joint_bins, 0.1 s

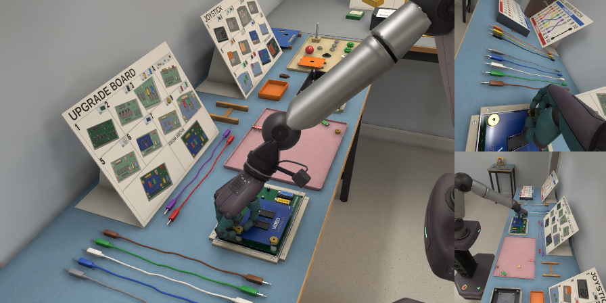R joints -1 31 26 101 17 21 -48, 522 256 28, 0 -2 -100, 59 81 -2, 8, tips 17 31 106, 18 63 108, 6 44 74, -10 41 66, -22 39 60. Torso joints 596. Base. Camera 276 859 693, 33 -75 -57, -92 -39 -3

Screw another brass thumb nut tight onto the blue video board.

131 142 136 110 119 159 98 6 128 128 128 128 126 128 128 128 128 128 128 128 128 128 128 128 128 128 128
